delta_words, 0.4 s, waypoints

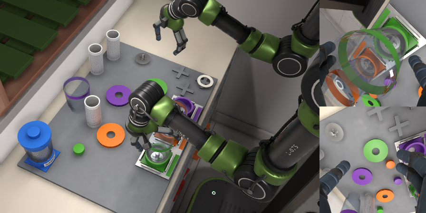R 108 899 952, 0 100 0, 75 0 -66, 72, tips 0 -45 145, 12 44 146, -12 44 147. L 80 985 595, 50 87 7, -86 50 -13, 114, tips 0 67 145, 12 -64 146, -12 -66 146. Base. Camera 1918, 7 80 60, 100 -9 0

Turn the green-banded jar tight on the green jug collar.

R right 0 open 1t500500500i500500500m500501500 L right 1 near 1 ccw 57 close 1t500499501i500498500m500500500 B500500500
